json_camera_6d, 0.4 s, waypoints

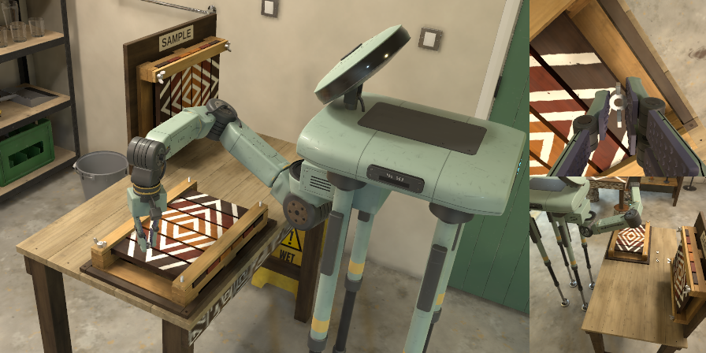R -292 159 1437, -9 86 50, -90 15 -42, 14. Base. Camera 1006, 7 -87 -49
{"arm": {"position": [-0.292, 0.159, 1.437], "rotation": [0.432, 0.485, -0.760, -0.897, 0.146, -0.416], "gripper": 0.014}, "base": [0.000, 0.000, 0.000]}

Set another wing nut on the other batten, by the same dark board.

{"arm": {"position": [-0.214, 0.199, 1.401], "rotation": [0.553, 0.445, -0.704, -0.830, 0.220, -0.513], "gripper": 0.007}, "base": [0.000, 0.000, 0.000]}
